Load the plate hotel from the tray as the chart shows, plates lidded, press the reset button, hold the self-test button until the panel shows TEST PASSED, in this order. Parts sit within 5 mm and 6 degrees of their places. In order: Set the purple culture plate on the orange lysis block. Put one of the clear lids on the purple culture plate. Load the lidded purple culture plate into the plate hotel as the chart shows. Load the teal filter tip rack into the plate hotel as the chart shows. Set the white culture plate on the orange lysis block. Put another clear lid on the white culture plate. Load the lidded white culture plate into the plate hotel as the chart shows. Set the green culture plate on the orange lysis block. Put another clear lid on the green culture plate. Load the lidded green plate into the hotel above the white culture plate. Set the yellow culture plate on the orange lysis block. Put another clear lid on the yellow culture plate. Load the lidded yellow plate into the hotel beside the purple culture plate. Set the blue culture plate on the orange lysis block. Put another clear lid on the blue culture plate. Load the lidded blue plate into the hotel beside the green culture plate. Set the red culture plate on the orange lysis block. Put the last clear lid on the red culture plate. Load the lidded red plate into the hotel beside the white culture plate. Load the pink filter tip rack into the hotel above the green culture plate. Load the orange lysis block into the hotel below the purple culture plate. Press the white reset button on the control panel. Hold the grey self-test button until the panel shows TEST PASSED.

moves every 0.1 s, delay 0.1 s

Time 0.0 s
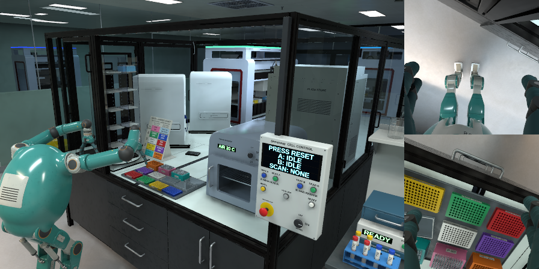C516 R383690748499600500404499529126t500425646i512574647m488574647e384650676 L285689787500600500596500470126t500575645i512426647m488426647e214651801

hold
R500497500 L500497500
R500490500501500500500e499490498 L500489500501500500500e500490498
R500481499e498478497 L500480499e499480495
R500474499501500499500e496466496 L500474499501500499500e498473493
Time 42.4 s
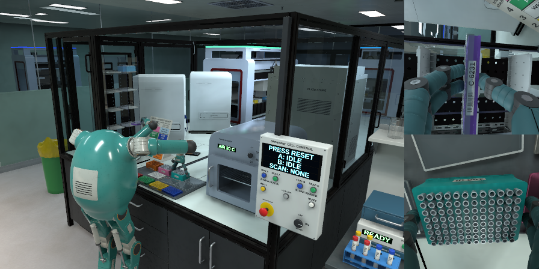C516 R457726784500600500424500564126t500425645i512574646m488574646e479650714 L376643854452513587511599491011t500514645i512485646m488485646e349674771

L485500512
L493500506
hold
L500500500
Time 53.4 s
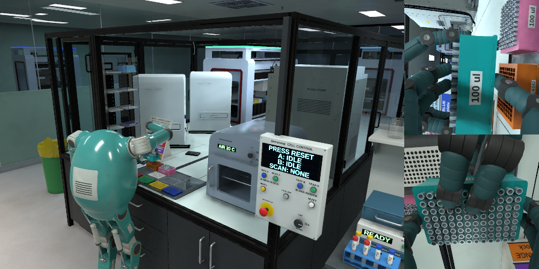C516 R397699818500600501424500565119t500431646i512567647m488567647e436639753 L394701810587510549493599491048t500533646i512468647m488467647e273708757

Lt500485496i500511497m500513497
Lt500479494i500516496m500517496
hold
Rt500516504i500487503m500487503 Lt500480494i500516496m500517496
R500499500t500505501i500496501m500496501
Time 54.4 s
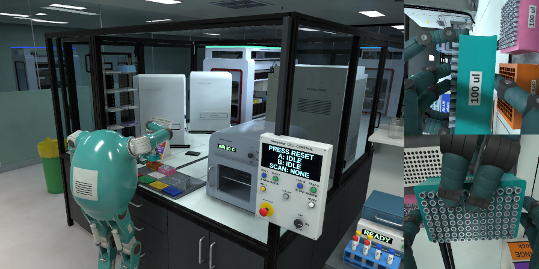C516 R397698818500600501424500565125t500428645i512570647m488570647e436638753 L394701810587510549493599491046t500531645i512469646m488468646e273708757

R500474499m500507497
R502468498 L499499500
R512473493t500498499m500503499 L495499503501497500500
R523483487 L489499506500494500500
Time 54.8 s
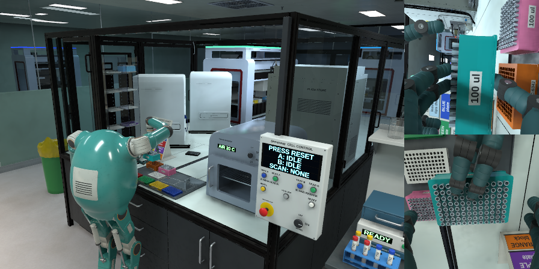C516 R398686817500600501424500565126t500420643i512578644m488578644e439632752 L393701810587510549493599492046t500531645i512469646m488468646e273709756

R533493481 L482497510500489500500
R540499477e539498478 L476495514500485500500
R542504474e540500474 L476492512500483500500
R540506473e538503472 L479488508501482500500e517515470
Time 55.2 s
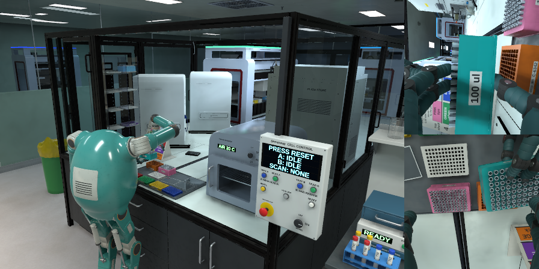C516 R411683810500600501424500565126t500420642i512579644m488579644e451631746 L386700815578510561495599490046t500531645i512469646m488468646e274712749

R535513470e535507471 L483486504501481500500
R528520467e532509470 L486484502500481500500
R519524467 L490483499500481500500
R512524470 L491481497500481500500
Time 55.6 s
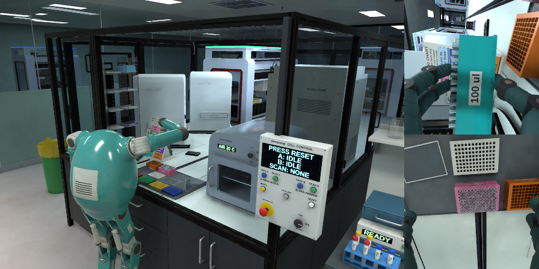C516 R427689796500600501424499565126t500420642i512579644m488579644e467634733 L377694818559510580497599490046t500531645i512469646m488468646e284719736

R507519478 L492481497500481500500
R505512486 L493482497500481500500
R502506493 L492482498500481500500e537498486
L491483499501482500500e526496503
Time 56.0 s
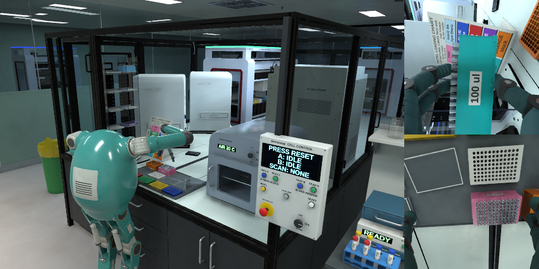C516 R431697786500600501424499565126t500420642i512579644m488579644e474638724 L372686817533511594500599489046t500531645i512469646m488468646e303721725

L491484500501482500500e519495515
R500501501 L490485501500481500500e521494516
L489483502500481500500e521492520
L488485503500481500500e520491520
